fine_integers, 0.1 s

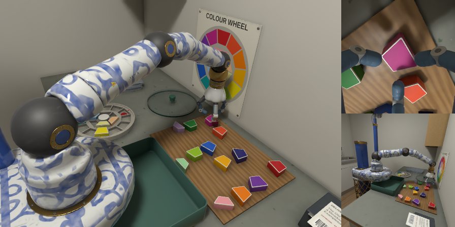R 672 181 49, 0 0 -100, 46 -89 0, 47, tips 0 -31 133, 27 16 133, -27 16 133. Base. Camera 71 -413 614, 45 69 -56, 85 -53 3
67186,18051,4903,30518,7365,47,4673,0,-3136,13253,2717,1597,13287,-2692,1581,13279,0,0,0

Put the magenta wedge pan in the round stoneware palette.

67224,18180,3556,30518,7370,48,4700,0,-3152,13255,2715,1596,13279,-2705,1579,13271,5,16,4
